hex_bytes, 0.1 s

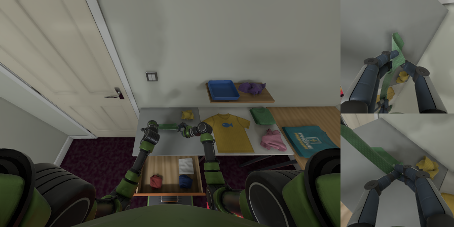R 77 791 423, -39 64 66, 70 -26 67, 0, tips 0 -1 143, 12 3 146, -12 4 146. L -116 793 422, 3 90 42, -20 -41 89, 0, tips 0 2 145, 12 -5 147, -12 -4 147. Base. Head 0 55. Camera 1758, 0 82 57, 100 0 0

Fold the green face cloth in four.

77D77C7E37FD8037DCFFF80080080080080080080080080081E74F8227EC8017FCFFF800800800800800800800800800800800800800800
